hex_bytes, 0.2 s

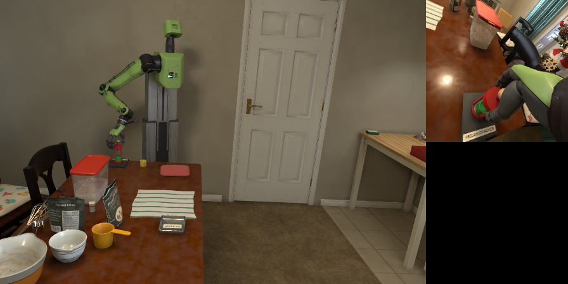R -567 644 2011, 1 100 3, -51 3 -86, 66, tips 15 6 124, 21 87 125, 4 87 125, -12 87 122. Base. Camera 773, 2 28 96, 100 -6 0

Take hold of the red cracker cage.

8067DC7FF7FA7BD2A9510800800800800800800800800800800800800800800800
